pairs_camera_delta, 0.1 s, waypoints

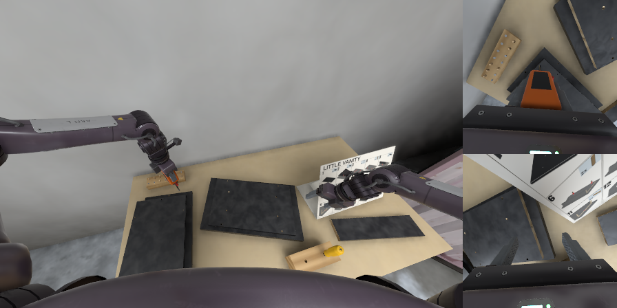R 374 204 670, -25 48 84, 90 44 1, 80. L -265 94 675, 0 64 77, 72 53 -44, 42. Base. Head 0 50. Camera 1570, 0 -64 -77

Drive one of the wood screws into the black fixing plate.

R: position x=+1 y=+1 z=+0 rotation rx=-0.1 ry=+0.0 rz=+0.0 grip=-1 | L: position x=+1 y=-1 z=-2 rotation rx=-0.1 ry=+0.6 rz=+0.5 grip=-10 | base forward=+1 left=+1 turn_left=+0.0 | head pan=-0.2 tilt=+0.2
